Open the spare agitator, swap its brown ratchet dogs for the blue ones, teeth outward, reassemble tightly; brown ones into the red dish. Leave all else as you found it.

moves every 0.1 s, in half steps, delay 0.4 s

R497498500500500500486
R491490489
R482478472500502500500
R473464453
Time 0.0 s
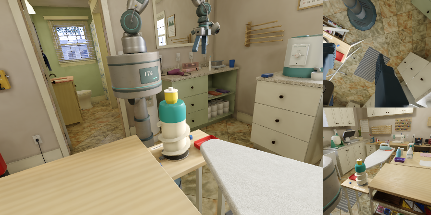C520 R571514538500600500573500568090e512375529

R465456438499504501500
R460448425
R458442416499506501500
R453436409497506503500
R450432403497506503500
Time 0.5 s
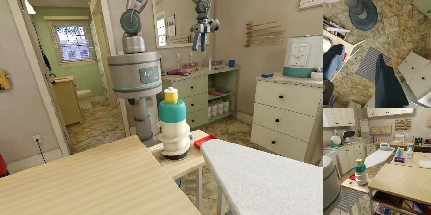C520 R566508529500600500574500567076e505370524

R449432400496506502500
R449430400495506503500
R449430399496508505500
R450430398496508505500
R449430398496508505500
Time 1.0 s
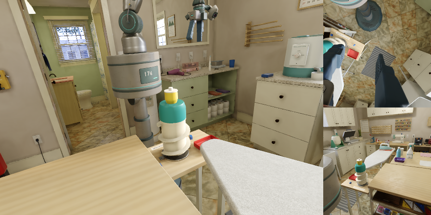C520 R554491504499600499577501563076e486362516

R448430399496506505500
R449430398498506503500
R448430398496508505500
R449430400495508504500
R449430398495506504500
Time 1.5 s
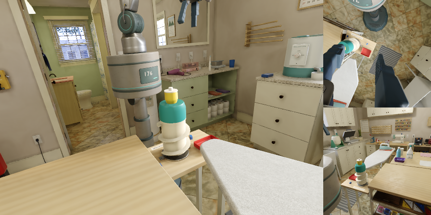C520 R540471474496600498582504558076e471359514

R449430399496506505500
R450430400496508505500
R454432401498506503500
R453436404498506503500
R457440413497506505500
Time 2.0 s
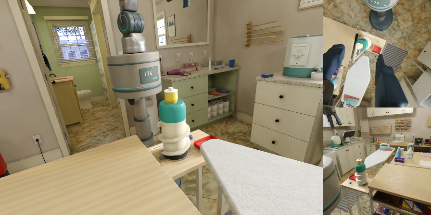C520 R528455450494600497585507552076e466359512

R461446424
R469454437498502503500
R474464450499504502500
R483476469
hold
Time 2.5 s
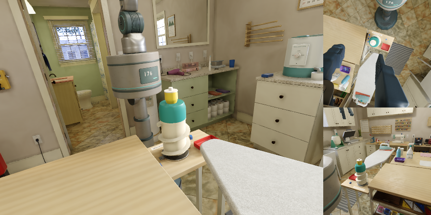C520 R517439425492600496587509548076e467360505

R499496502
R499498504
hold
hold
hold
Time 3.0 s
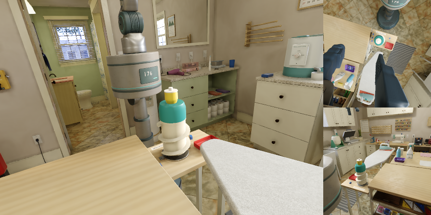C520 R513434418491600496588510546076e469361501

R499496504
hold
hold
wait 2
R498502503
R498508503e501510498
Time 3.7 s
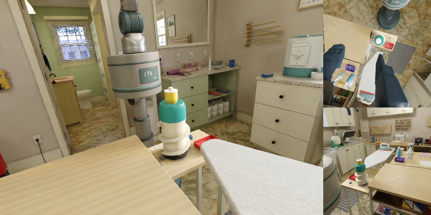C520 R513434418491600496588510546076e469361501

R498514503e501520498
R499520504e501528498
R501526503e501532498
R499532502e502536497
R498540503e502540497
R498546503e501542498
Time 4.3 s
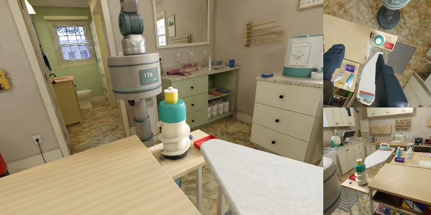C520 R513437418491600496588510546076e468364501

R499550504e502542497
R501544503e502542497
R499540502e502542497
R498536503e501542498
R498536503e501542498
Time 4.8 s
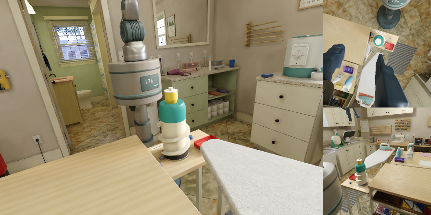C520 R513449418491600496588510546076e469374501

R499538504e501542498
R499540502e502542497
R499538502e502542497
R499538502e501542498
R499538504e501542498
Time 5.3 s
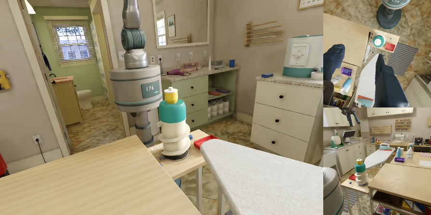C520 R513461418491600496588510546076e469386501

R499540504e501542498
R499540502e501542498
R499538502e502542497
R499536502e501542498
R498536503e501542498
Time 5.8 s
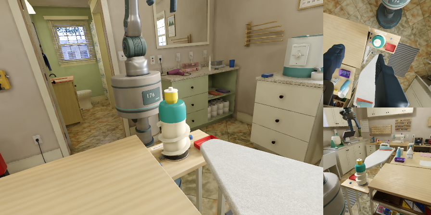C520 R513473418491600496588510546076e469397501

R498538503e501542498
R499542504e501542498
R501542503e502542497
R499538502e502542497
R499536502e501542498
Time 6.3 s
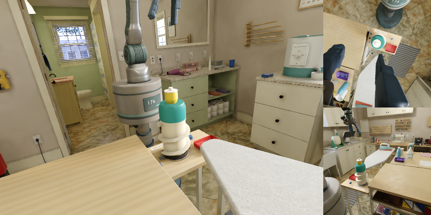C520 R513484418491600496588510546076e468408501

R499536502e501542498
R501540503e501542498
R498540503e501542498
R498538503e501542498
R499538502e501542498
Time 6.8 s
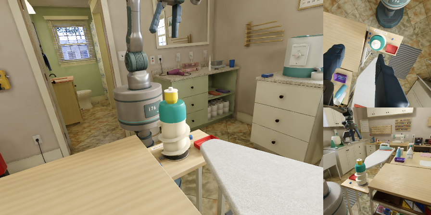C520 R513494418491600496588510546076e469419501

R501540503e502542497
R501538503e501542498
R499538502e501542498
R499538502e501542498
R498540503e501542498
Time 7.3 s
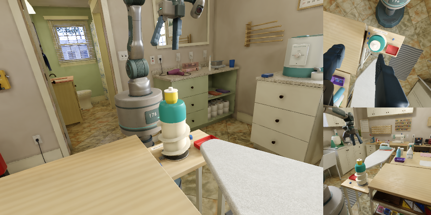C520 R513505418491600496588510546076e469430501

R498538503e501542498
R499538502e501542498
R499538502e501542498
R501540503e501542498
R501540503e501542498
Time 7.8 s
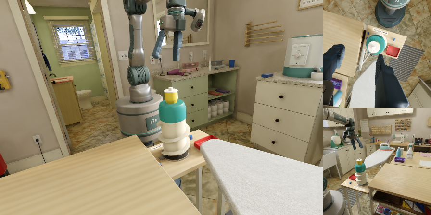C520 R513516418491600496588510546076e469441501

R499540502e501542498
R499536502e501542498
R499530502e501542498
R499524502e500538500
R498518503e500528500
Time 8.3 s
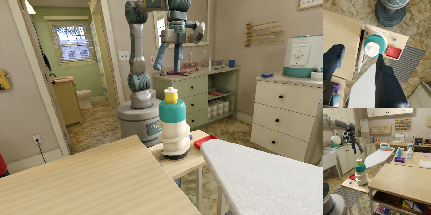C520 R513527418491600496588510546076e469452501

R501510503e501514498
Re501506498
R499500502
hold
hold
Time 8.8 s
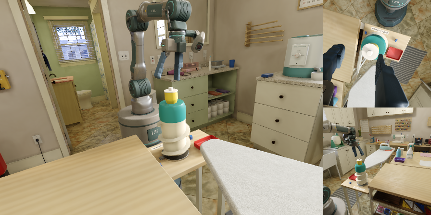C520 R513533418491600496588510546076e468461501

hold
R501512503
R502526501499498502500
R504544501499496502500
R504554501
R499552502498498499500
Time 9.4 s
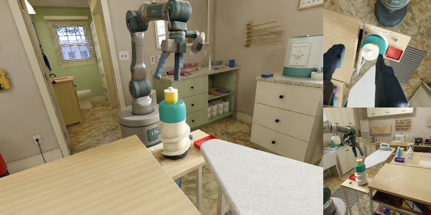C520 R513534418491600496588510546076e469461501

R496540502
R494524501
R496512499500500500470
hold
hold
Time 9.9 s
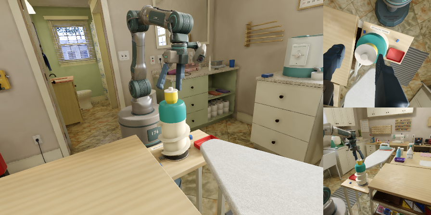C520 R514546418491599495587511548076e470461499

hold
hold
hold
hold
hold
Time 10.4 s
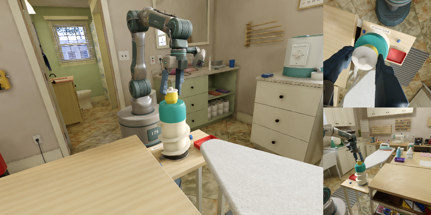C520 R513549417491599495587510548057e470461499

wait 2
R500492503
R500484503
R500468503
R498458503
R499462502
R499472502
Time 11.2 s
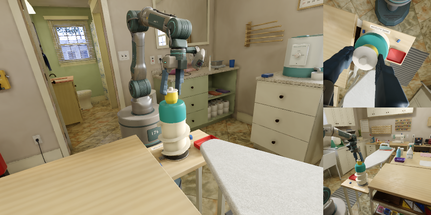C520 R513549417492600496587509548056e470461499

R499484502
hold
hold
hold
hold
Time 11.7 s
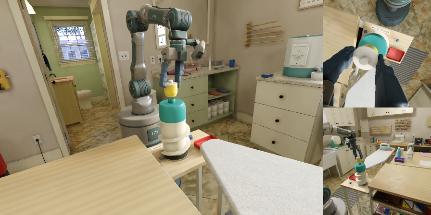C520 R513540417491599495587511548056e469461500

R480504483
R461512461
R445522444
R434530434
R427540427
R422550424
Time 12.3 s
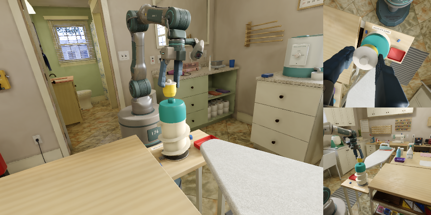C520 R509541413491599495587510548056e469461498

R423560422
R423568425
R427574427
R431578431
R437580437
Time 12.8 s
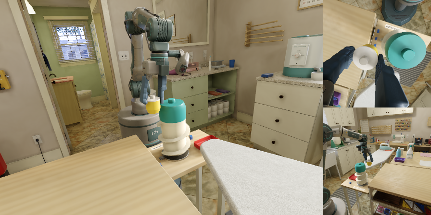C520 R490554393491600495587510548056e468466484

R444578445
R456570456
R466564468
R482552484
R494542495
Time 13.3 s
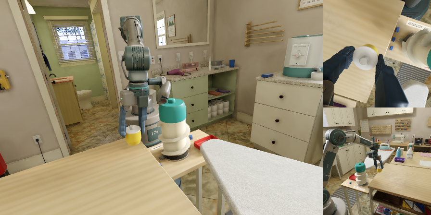C520 R473575375491599495587510548056e465475465

R502526501
R502514504
hold
R500504503
hold
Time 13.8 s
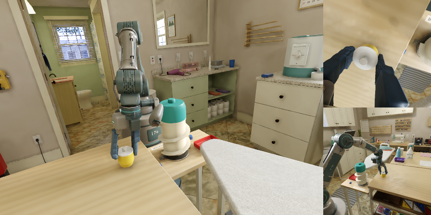C520 R468589370490599494587511548056e464480458

hold
R500502503
R500500503500500500520
hold
R500498503
